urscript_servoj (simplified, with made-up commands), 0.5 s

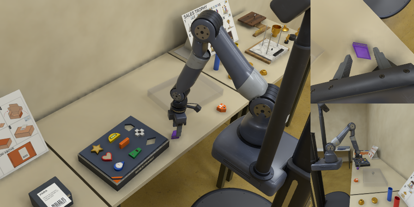R joints -19 52 109 0 19 -38, 389 116 47, 0 0 -100, -84 54 0, 54. Torso joints 556. Base. Camera -380 1050 1232, 53 -54 -65, -70 -71 2
servoj([-0.3354, 0.9091, 1.9045, 0.0036, 0.3290, -0.6676])
rq_move(130)
set_torso([0.556])
set_base([0.000, 0.000, 0.0000])

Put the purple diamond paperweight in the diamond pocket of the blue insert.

servoj([-0.3384, 0.9767, 1.8872, -0.0048, 0.2717, -0.6570])
